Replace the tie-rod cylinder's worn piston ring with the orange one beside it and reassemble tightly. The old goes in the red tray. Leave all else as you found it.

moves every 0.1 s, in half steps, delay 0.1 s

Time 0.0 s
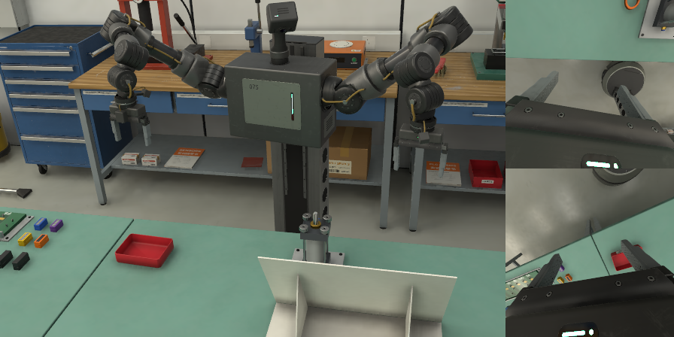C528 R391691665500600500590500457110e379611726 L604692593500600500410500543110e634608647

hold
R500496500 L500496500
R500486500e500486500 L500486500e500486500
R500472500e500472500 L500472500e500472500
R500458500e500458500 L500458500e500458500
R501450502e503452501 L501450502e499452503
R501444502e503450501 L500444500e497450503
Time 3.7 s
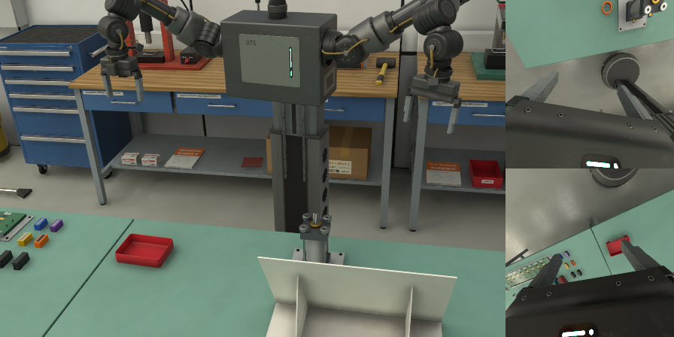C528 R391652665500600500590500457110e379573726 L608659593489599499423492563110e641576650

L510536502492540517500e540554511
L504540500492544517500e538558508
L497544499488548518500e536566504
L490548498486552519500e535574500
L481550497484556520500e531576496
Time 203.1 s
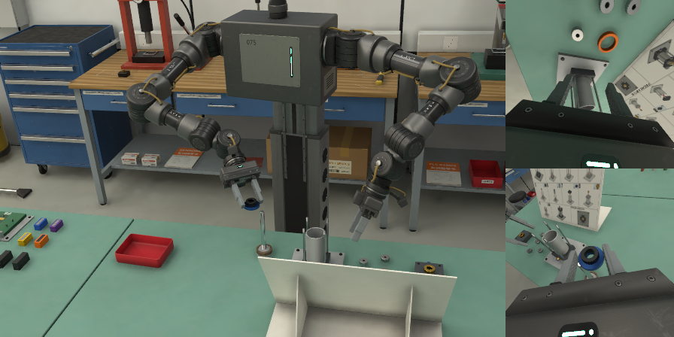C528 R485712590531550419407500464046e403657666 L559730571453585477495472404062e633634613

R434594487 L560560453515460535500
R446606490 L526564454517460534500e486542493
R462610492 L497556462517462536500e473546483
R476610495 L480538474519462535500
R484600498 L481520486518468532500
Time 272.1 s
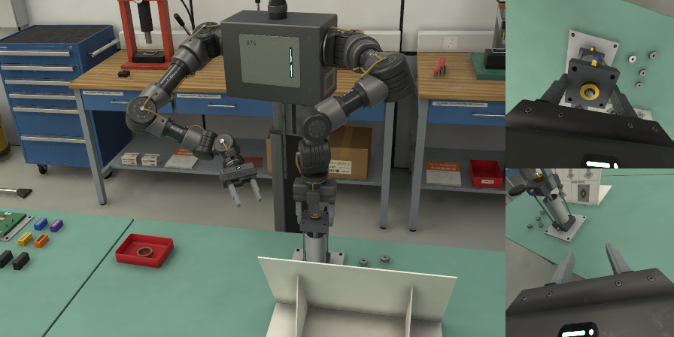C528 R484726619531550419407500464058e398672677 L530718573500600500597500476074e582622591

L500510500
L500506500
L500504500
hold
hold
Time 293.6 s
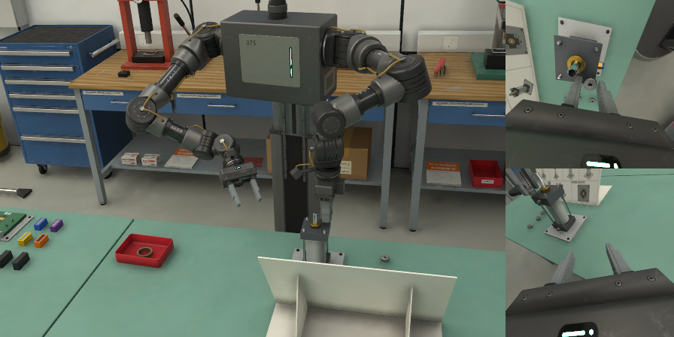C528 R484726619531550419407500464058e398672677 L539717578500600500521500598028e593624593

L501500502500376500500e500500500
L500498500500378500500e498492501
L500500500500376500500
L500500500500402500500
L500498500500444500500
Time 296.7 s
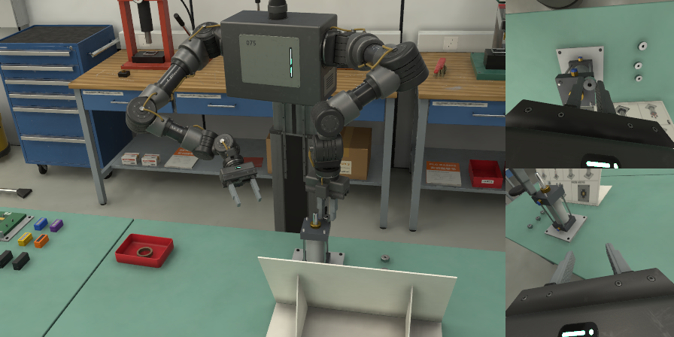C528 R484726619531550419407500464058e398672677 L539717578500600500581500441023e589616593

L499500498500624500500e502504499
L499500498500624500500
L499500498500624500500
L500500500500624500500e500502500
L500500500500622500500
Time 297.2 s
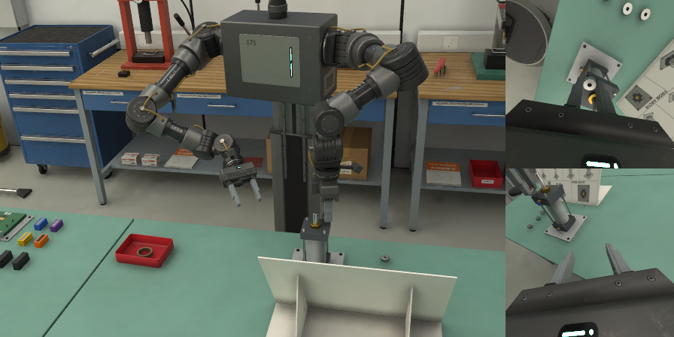C528 R484726619531550419407500464058e398672677 L539717578500600500490500400023e589616593

L500500500500622500500
L500500500500598500500
L500500500500556500500
hold
hold
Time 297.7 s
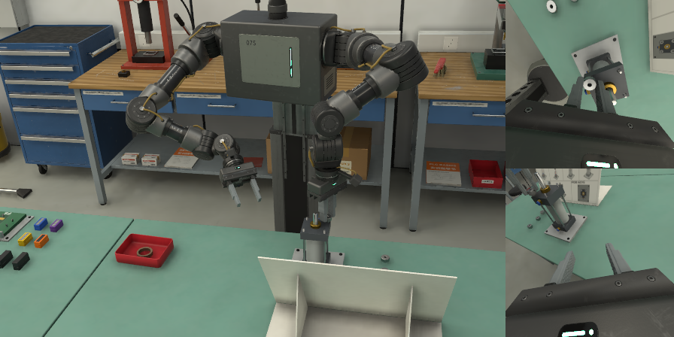C528 R484726619531550419407500464058e398672677 L539717578500600500425500434023e589615593

hold
L500500500500500500510
L500500500500500500506
hold
hold
L498498501500476500500
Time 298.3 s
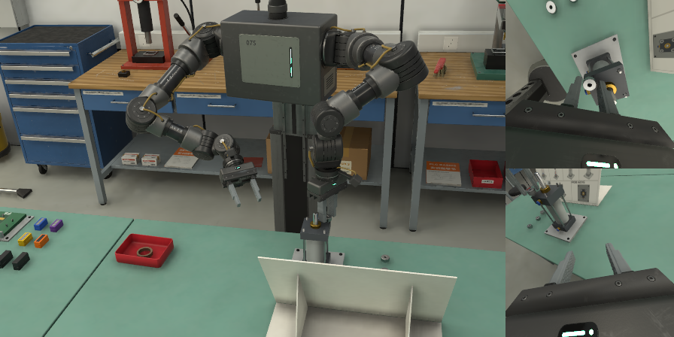C528 R484726619531550419407500464058e398672677 L539717578500600500425500434029e589615593

L498498501500432500500
L500498500500394500500
L502500499500378500500
L500500500500376500500e511512500
L500500500500378500500
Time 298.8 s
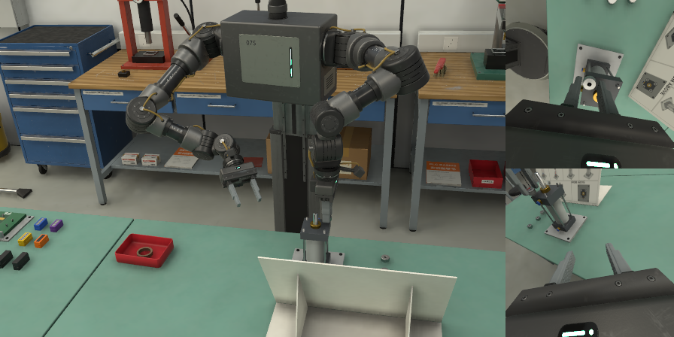C528 R484726619531550419407500464058e398672677 L539717578500600500484500401029e590618593

L500500500500378500500
L501500502500378500500
L501500502500378500500
L500500500500376500500e504510500
L500500500500376500500
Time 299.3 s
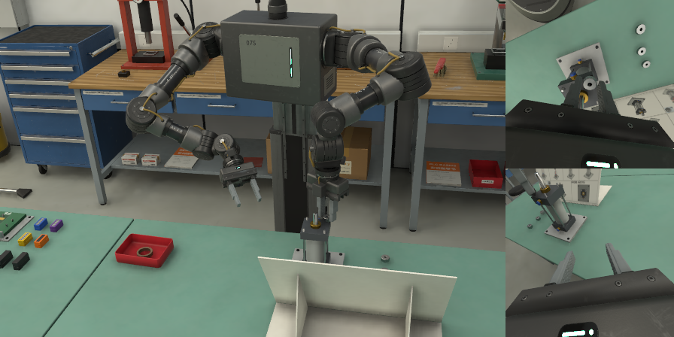C528 R484726619531550419407500464058e398672677 L539717578500600501576500435029e592622593

L500498500499376498500
L500500500499376498500e502506499
L500500500500376500500e500494500
L498500501500378500500
L499500503500376500500
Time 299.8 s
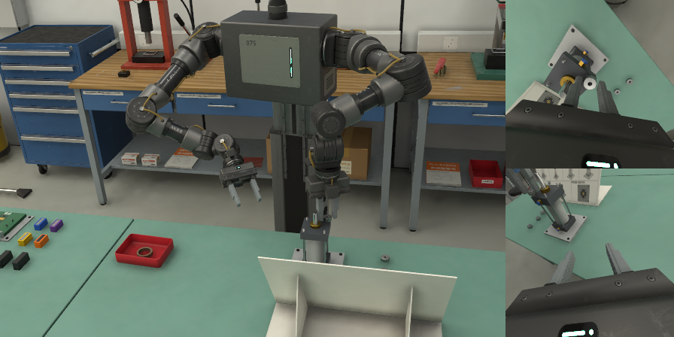C528 R484726619531550419407500464058e398672677 L539717578500600500595500533029e593623593

L498500501500378500500e500500500
L502500499500378500500e498488501
L500498500500378500500
L501498502500376500500
L500500500500374500500e500500500
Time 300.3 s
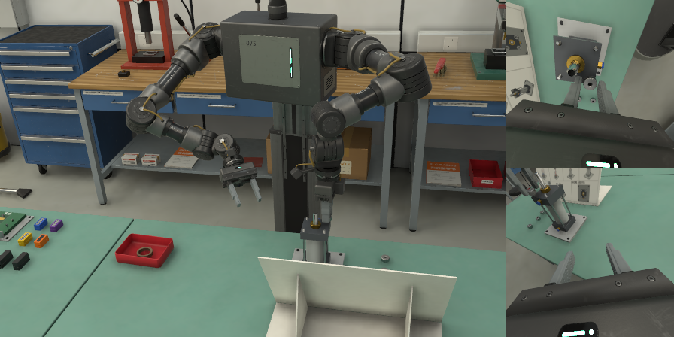C528 R484726619531550419407500464058e398672677 L539717578500600500522500598029e593623593

L502502499500376500500
L498500501500378500500e496502500
L499500503500376500500e500502500
L500498500500402500500e496488500
L500498500500446500500
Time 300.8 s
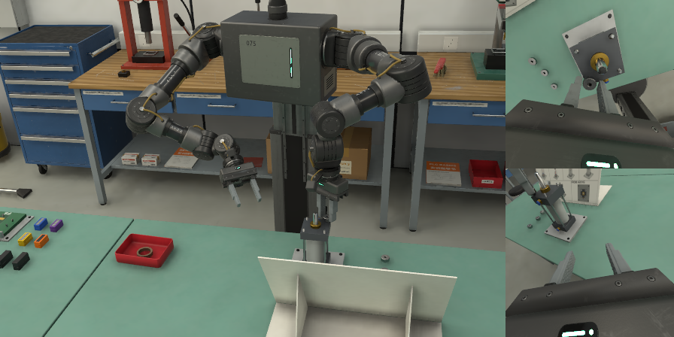C528 R484726619531550419407500464058e398672677 L539717578500600500427500568029e593624593

hold
hold
L500500500500500500471
hold
hold
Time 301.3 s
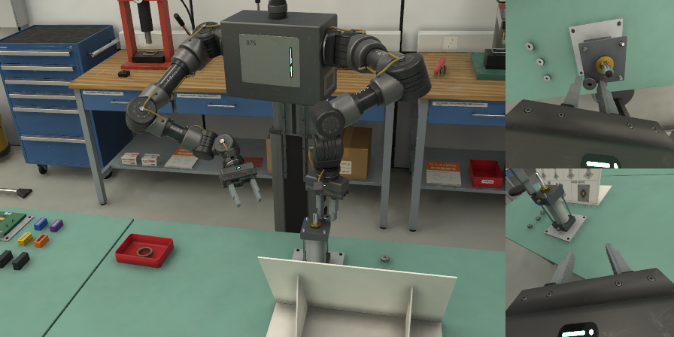C528 R484726619531550419407500464058e398672677 L539717578500600500418500557026e592623593

hold
L500500500500526500500
L500500500500570500500
L500500500500606500500e494482501
L500500500500620500500
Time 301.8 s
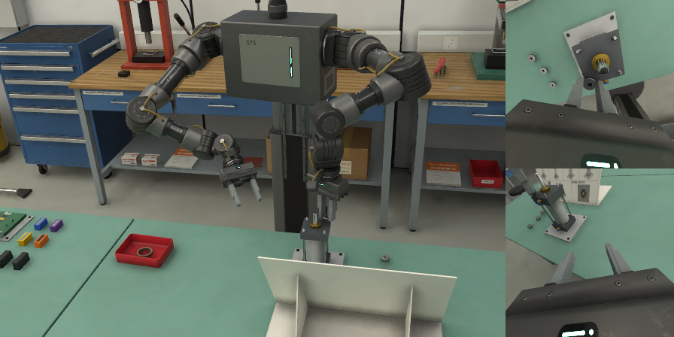C528 R484726619531550419407500464058e398672677 L539717578500600500437500578023e592622593

L500500500500622500500
L500500500500624500500
L500500500500624500500e489482500
L500500500500624500500
L500500500500624500500
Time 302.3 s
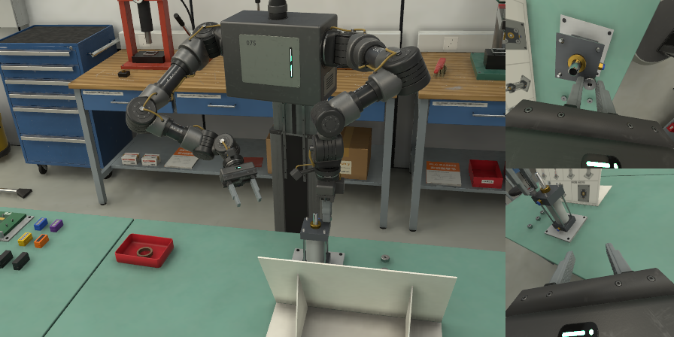C528 R484726619531550419407500464058e398672677 L539717578500600500534500594023e591618593

L500500500500624500500
L500500500500624500500e496498500
L500500500500622500500
L500500500500624500500
L500500500500624500500e500502500
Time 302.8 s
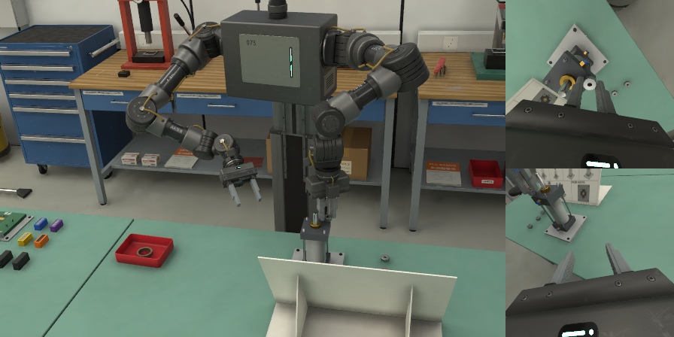C528 R484726619531550419407500464058e398672677 L539717578500600500598500519023e590616593

L500500500500624500500
L500500500500624500500
L500500500500624500500e502504499
L500500500500622500500
L500500500500622500500
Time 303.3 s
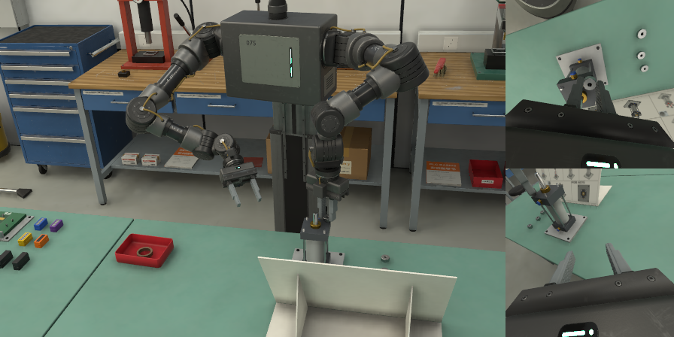C528 R484726619531550419407500464058e398672677 L539717578500600500567500425023e589616593

L500500500500624500500e500502500
L500500500500624500500
L500500500500624500500
L500500500500624500500e502504499
L500500500500624500500
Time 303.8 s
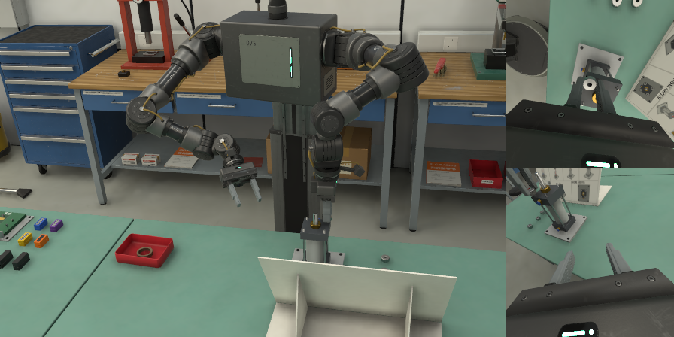C528 R484726619531550419407500464058e398672677 L539717578500600500470500405023e589616593

L500500500500598500500
L500500500500556500500
hold
hold
hold
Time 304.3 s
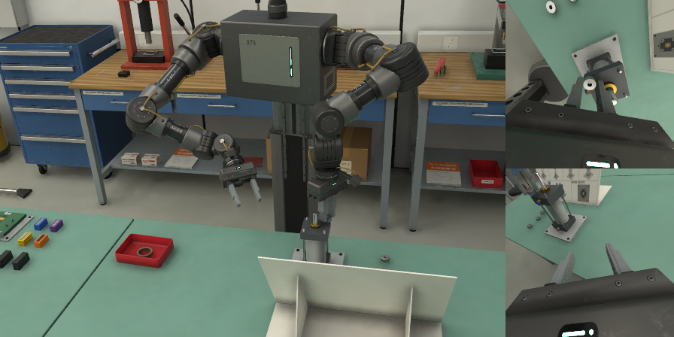C528 R484726619531550419407500464058e398672677 L539717578500600500424500435023e589616593

L500500500500498500510
L500500500500498500506
hold
hold
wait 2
L500498500500476500500
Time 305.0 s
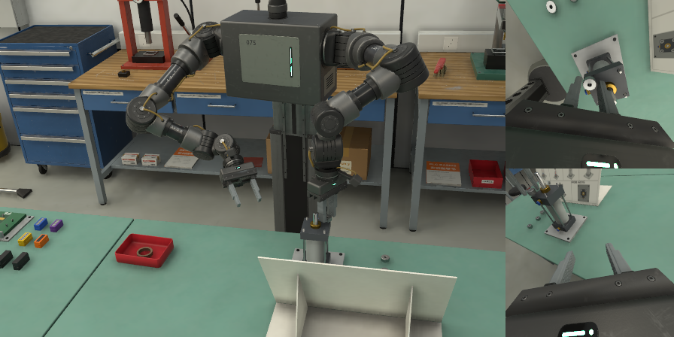C528 R484726619531550419407500464058e398672677 L539717578500600500425500434029e589616593

L500498500500432500500
L500498500500394500500
L500500500500380500500
L500500500500378500500e506512499
L501500502500378500500
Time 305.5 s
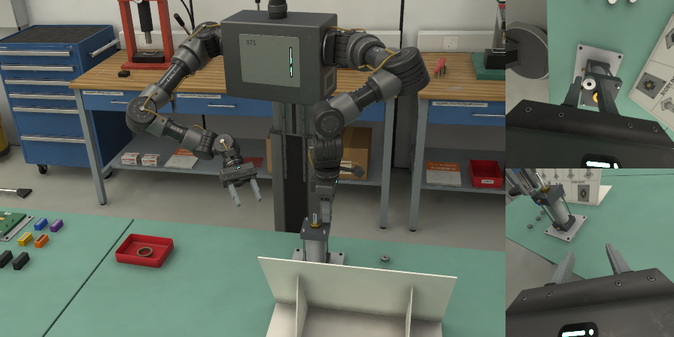C528 R484726619531550419407500464058e398672677 L539717578500600500483500401029e591619593

L498500501498376501500
L498500501498376501500
L500500500500376500500
L500498500500376500500e504510500
L500500500500378500500
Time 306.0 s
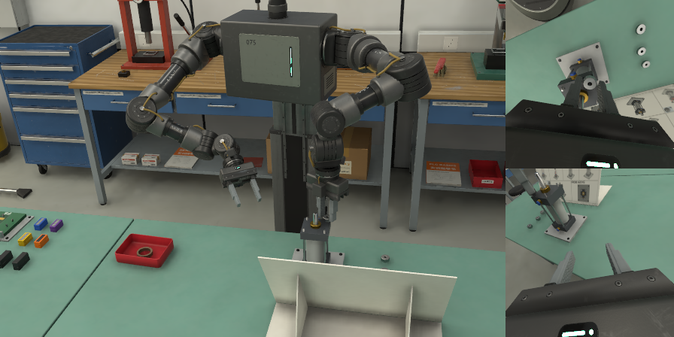C528 R484726619531550419407500464058e398672677 L539717578500600500576500436029e592623593

L501500502500378500500e498504501
L501500502500378500500e500494500
L500498500500376500500
L500500500500376500500
L500502500500376500500e496500500
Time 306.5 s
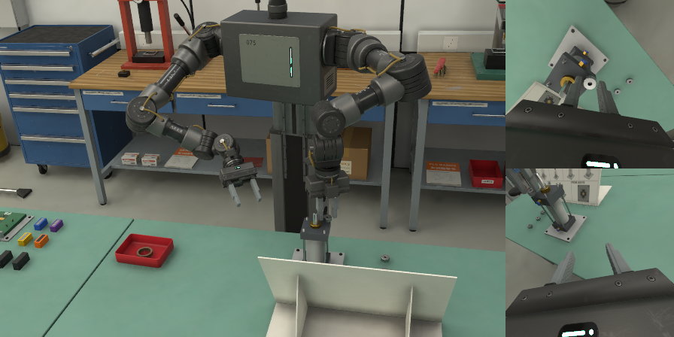C528 R484726619531550419407500464058e398672677 L539716578500600500595500532029e593623593

L500500500500376500500
L500498500500378500500e500494500
L501500502500376500500
L500498500500376500500e500494500
L500500500500378500500
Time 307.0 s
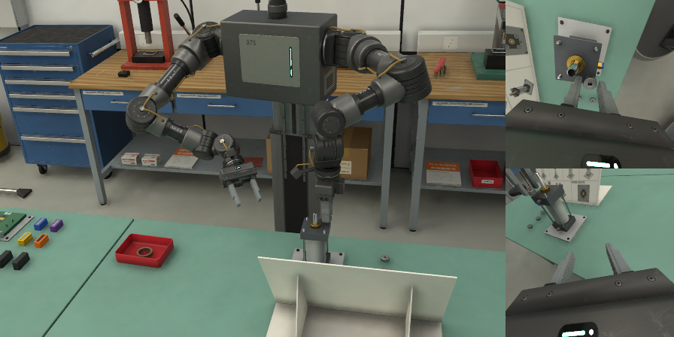C528 R484726619531550419407500464058e398672677 L539717578500600500520500598029e593624593

L500500500500378500500e500500500
L500500500500376500500e500500500
L500498500500378500500e500492500
L498498501500376500500
L501500502500376500500e500506500
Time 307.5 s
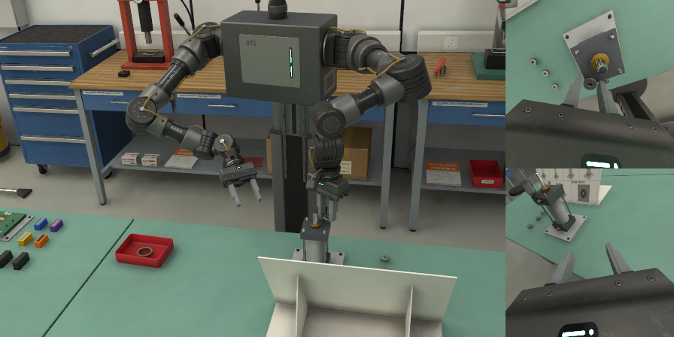C528 R484726619531550419407500464058e398672677 L539717578500600500427500568029e593623593

L500502500500400500500
L500500500500444500500
hold
hold
L500500500500502500471
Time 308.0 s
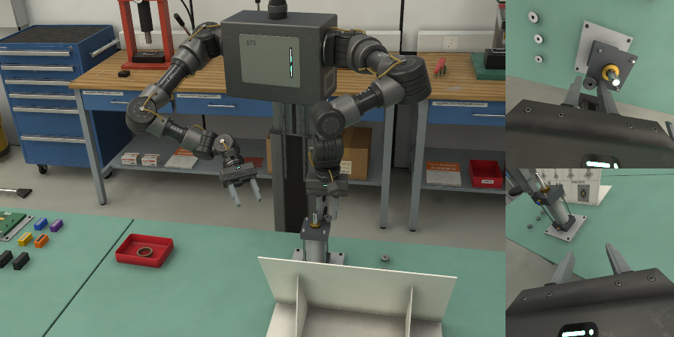C528 R484726619531550419407500464058e398672677 L539717578500600500402500519029e593625593

hold
hold
hold
L500500500500524500500
L500500500500568500500
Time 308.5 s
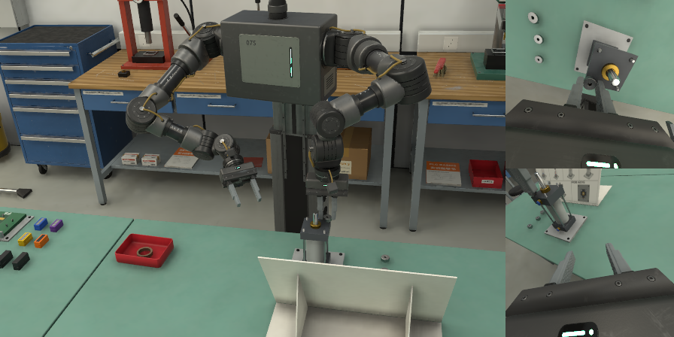C528 R484726619531550419407500464058e398672677 L539717578500600500402500520023e593625593

L500500500500606500500e500486500
L500500500500622500500
L500500500500624500500
L500500500500624500500e494480501
L500500500500624500500
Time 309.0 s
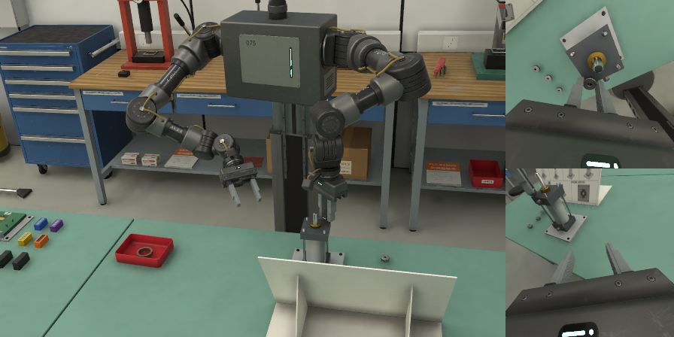C528 R484726619531550419407500464058e398672677 L539717578500600500454500589023e592623593

L500500500500624500500
L500500500500622500500
L500500500500622500500e489480500
L500500500500624500500
L500500500500624500500
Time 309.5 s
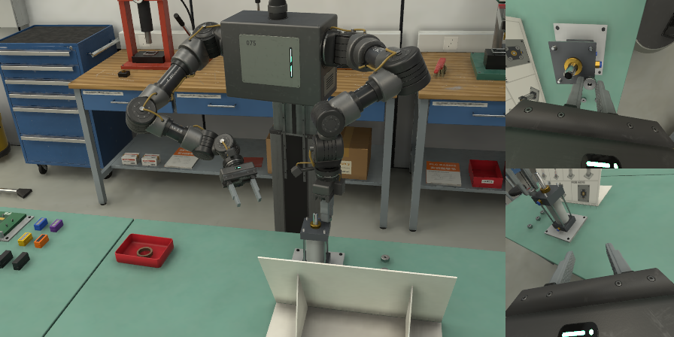C528 R484726619531550419407500464058e398672677 L539717578499600500553500585023e591618593

L500500500499622498500
L500500500499622498500e496496500
L500500500500624500500
L500500500500626500500
L500500500500624500500e502506499
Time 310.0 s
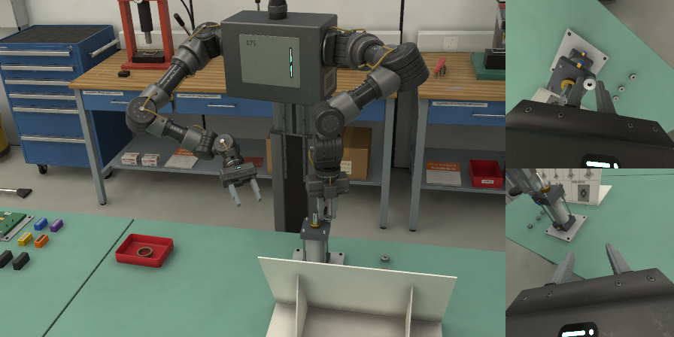C528 R484726619531550419407500464058e398672677 L539717578500600500600500499023e590616593

L499500498500624500500
L499500498500624500500
L499500498500624500500e500502500
L499500498500624500500
L499500498500622500500
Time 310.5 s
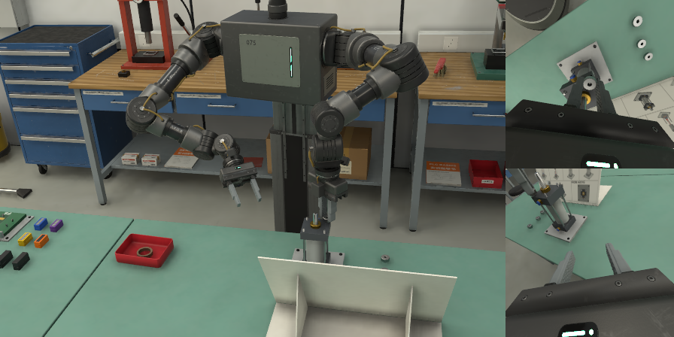C528 R484726619531550419407500464058e398672677 L539717578500600500550500413023e589616593

L499500498500622500500e500498500
L500500500500624500500
L500500500500624500500
L500500500500622500500e500498500
L500500500500600500500e506510499
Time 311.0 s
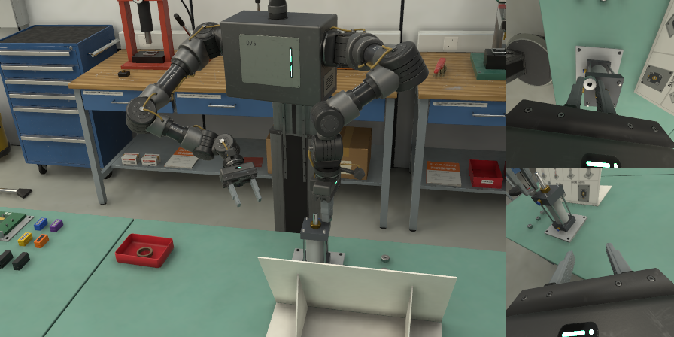C528 R484726619531550419407500464058e398672677 L539717578500600500451500413023e589615593

L500500500501554502500
L500500500501518502500
L500500500500502500500
hold
L500500500500500500510
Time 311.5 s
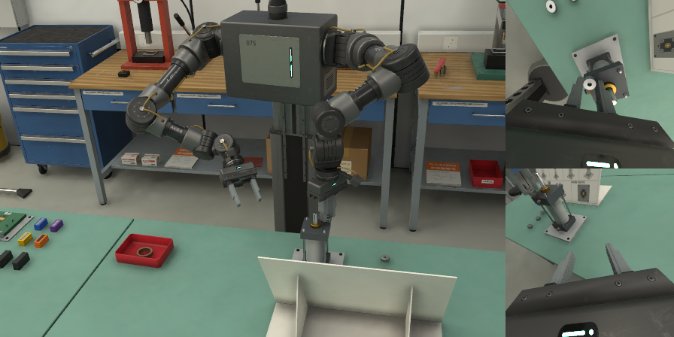C528 R484726619531550419407500464058e398672677 L539717578500600500425500434023e590617593

L500500500500500500506
hold
hold
L500496500
L500484500
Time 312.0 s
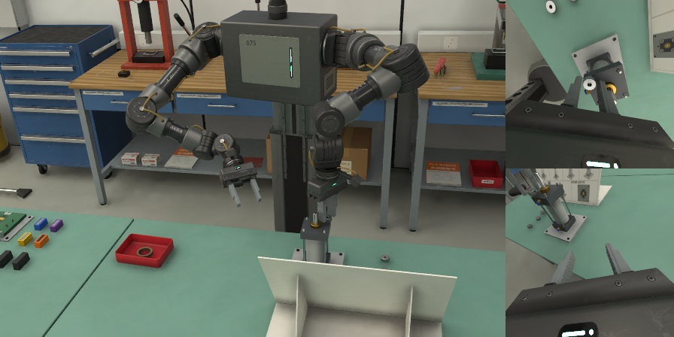C528 R484726619531550419407500464058e398672677 L539717578500600500425500434029e590617593

L500466500
L500448500500492500500
L503440501500480500500
L512454497500454500500
L527482491500430500500
